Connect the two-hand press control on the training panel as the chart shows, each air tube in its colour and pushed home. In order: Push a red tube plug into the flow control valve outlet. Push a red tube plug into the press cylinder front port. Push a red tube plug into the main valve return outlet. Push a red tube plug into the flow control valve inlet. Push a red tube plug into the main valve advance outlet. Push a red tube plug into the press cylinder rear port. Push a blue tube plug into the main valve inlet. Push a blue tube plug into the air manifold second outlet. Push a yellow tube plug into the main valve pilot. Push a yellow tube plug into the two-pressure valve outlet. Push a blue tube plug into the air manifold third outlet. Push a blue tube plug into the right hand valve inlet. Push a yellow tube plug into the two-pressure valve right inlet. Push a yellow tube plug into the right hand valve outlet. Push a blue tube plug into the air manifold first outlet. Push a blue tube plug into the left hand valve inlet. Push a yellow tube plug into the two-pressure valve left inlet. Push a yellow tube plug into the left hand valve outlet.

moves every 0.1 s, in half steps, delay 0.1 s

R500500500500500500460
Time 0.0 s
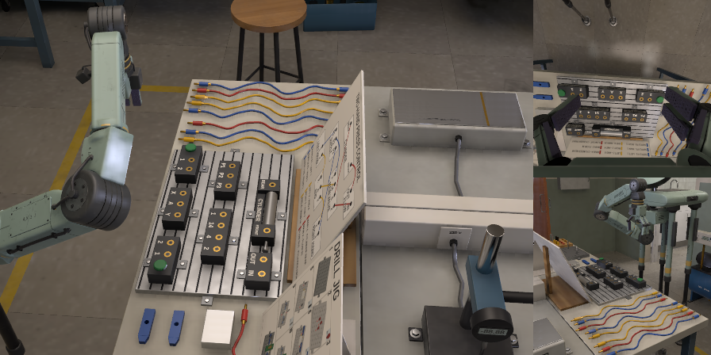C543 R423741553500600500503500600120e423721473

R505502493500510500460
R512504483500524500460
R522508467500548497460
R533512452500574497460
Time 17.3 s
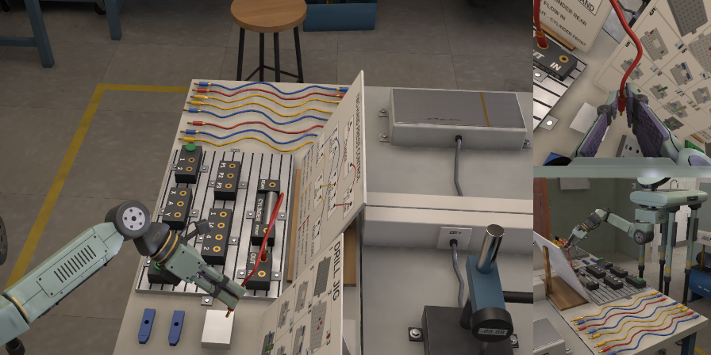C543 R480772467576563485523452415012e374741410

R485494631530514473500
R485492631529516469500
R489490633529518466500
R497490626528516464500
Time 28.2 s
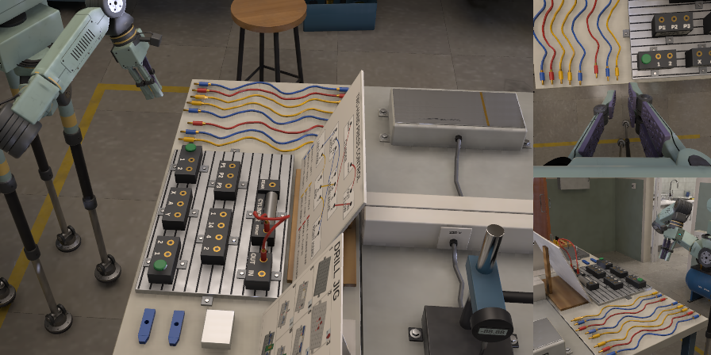C543 R429759613533594494482500402020e363738548

B494529486
B494527486
B495525487
B495522489
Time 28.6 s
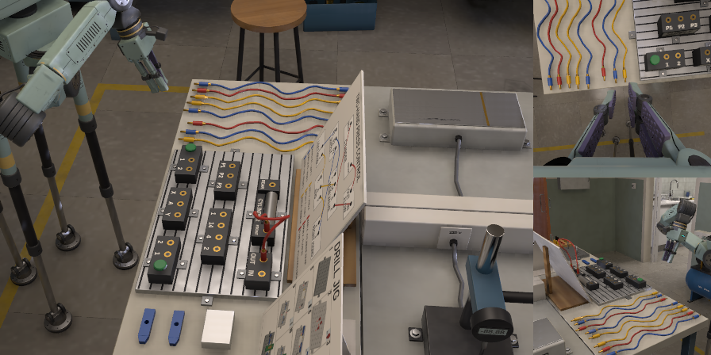C543 R432759619533594493478500402020e363738557

B496521490
B496518491
B496516492
B497514493
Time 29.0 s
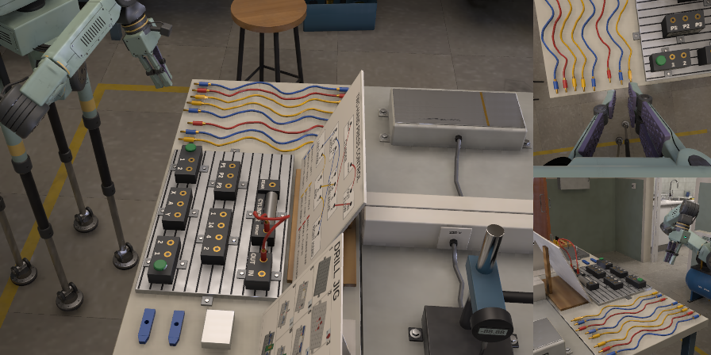C543 R434759624533594492476500403020e363738563

B498512494
B498509496
B498507497
B499504498
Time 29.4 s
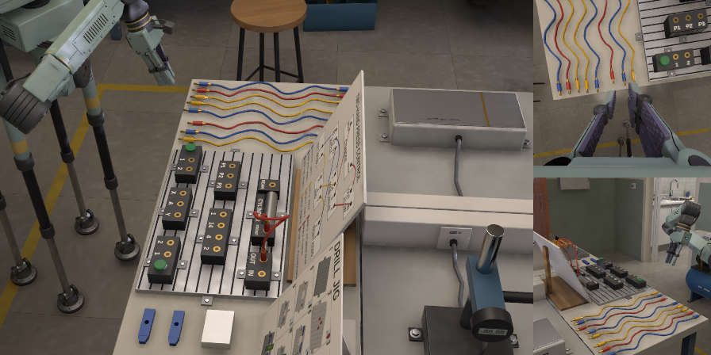C543 R435759626533594492474500403020e363738566

hold
hold
hold
hold
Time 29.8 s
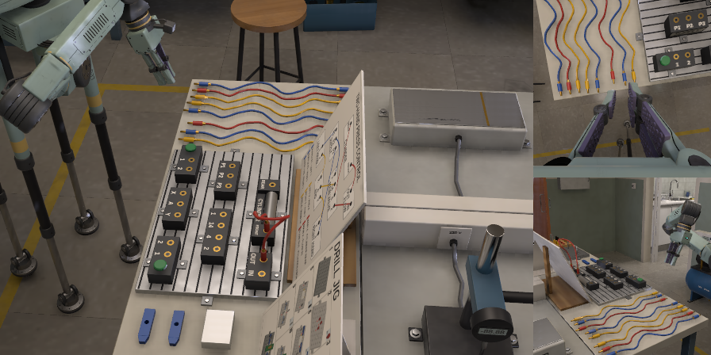C543 R435759626533594492474500403020e363738566

R508512501501498507504
R518528503501496514500
R532546507503494523500
R543562509504490530500
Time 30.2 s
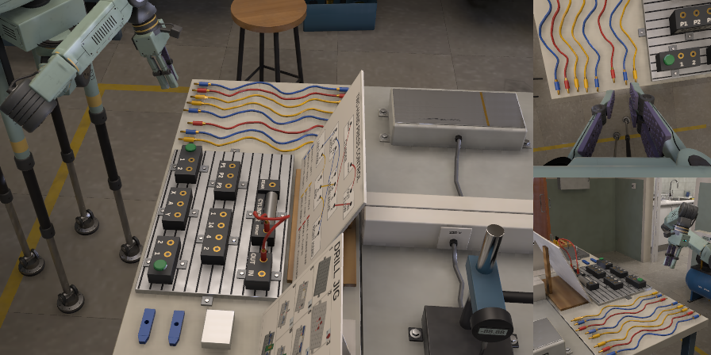C543 R439765627523597494477499403024e370737567

R550572511503488536500
R553578511503490539500e597512514
R550578511502490537500e596522517
R545576507501490533500e580508522
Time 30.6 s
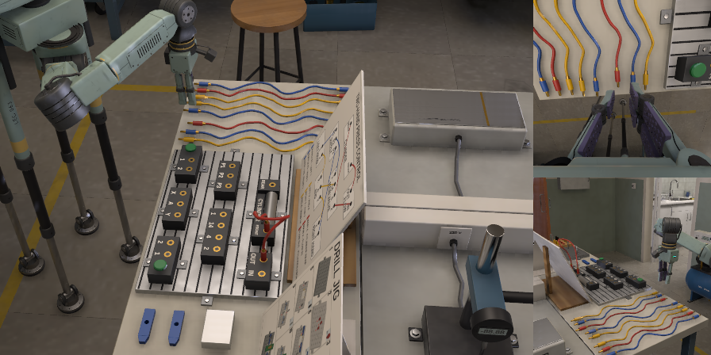C543 R450781629495600497485496401024e389740570

R535572505500492526500e556496521
R521564504499496514500e533502512
R510552500499498506500e517516502
R504542499e505516496
